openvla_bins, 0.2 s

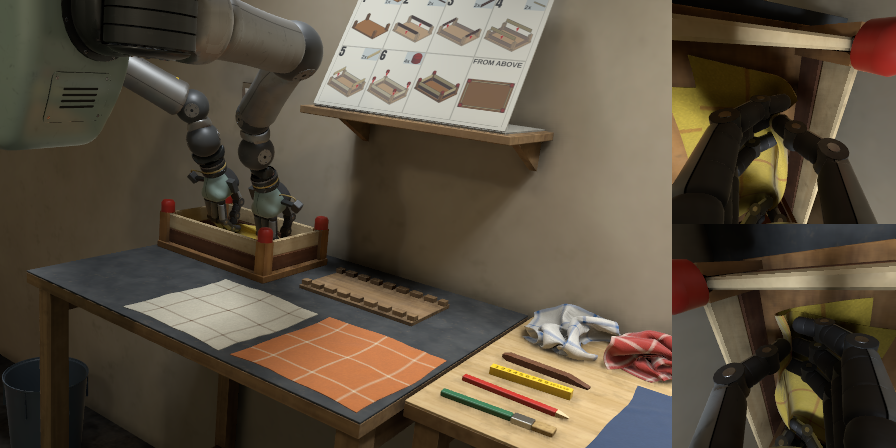R -121 33 1607, 20 79 58, -58 57 -58, 0, tips 0 -2 143, 23 17 145, 0 14 147, -23 6 145. L -250 -7 1710, 20 78 59, 58 -58 57, 0, tips 0 -3 142, 23 -3 144, 0 -20 146, -23 -13 145. Base. Camera 480, 9 -97 -24

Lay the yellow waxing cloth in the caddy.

130 130 130 128 128 128 0 128 128 128 128 128 128 128 128 128 128 128 128 129 130 131 128 128 128 0 128 128 128 128 128 128 128 128 128 128 128 128 128 128 128
